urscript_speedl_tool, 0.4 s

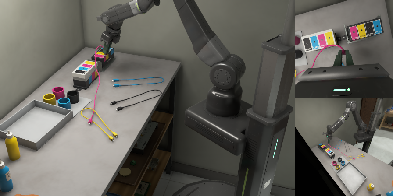R -204 826 1752, -31 94 16, 47 0 88, 11. Base. Camera 1810, 0 53 85, 100 -1 0

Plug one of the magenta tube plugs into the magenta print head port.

speedl(in_tool([0.138, 0.125, 0.059, 0.02, 0.62, -0.05]), a=5)
rq_move(255)
set_base([0.000, 0.000, 0.000])
